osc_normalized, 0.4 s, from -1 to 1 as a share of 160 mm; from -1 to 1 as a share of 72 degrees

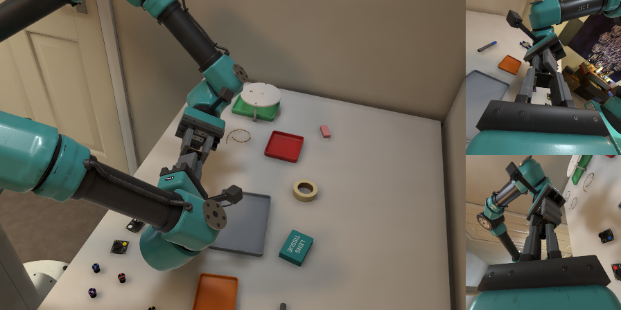R 657 -49 179, -1 100 0, 42 1 -91, 13. L 661 -8 177, 0 -100 0, -93 0 36, 31. Camera 789 -651 765, -6 74 -67, 99 10 3

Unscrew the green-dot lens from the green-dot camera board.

[-0.002, 0.000, 0.001, 0.004, -0.624, 0.002, 1.00, -0.016, -0.001, -0.013, 0.000, 0.622, -0.002, 1.00]
